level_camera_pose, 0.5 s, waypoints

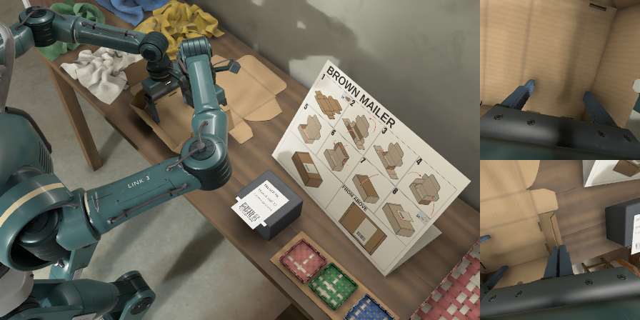R -75 971 816, 11 99 -12, 63 -17 -76, 2. L -196 1078 951, 11 98 -13, -77 0 -64, 94. Base. Camera 1094, 0 81 58, 100 0 0
R481743454511599488563483424002 L451769488511598487423500436094 B500500500

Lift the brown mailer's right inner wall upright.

R475741462505600496563494423028 L451773488512598487423500436094
